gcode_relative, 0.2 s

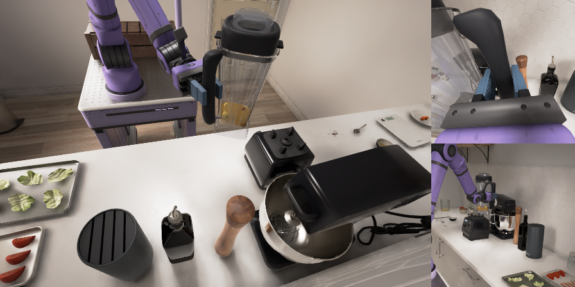R 820 201 1314, 95 31 0, 31 -95 -6, 32. Camera 1188 86 1580, -61 24 -75, 27 96 9

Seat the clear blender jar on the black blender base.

G91 G1 X17.3 Y41.3 Z3.4 A0.0 B-0.3 C5.5 S0.0
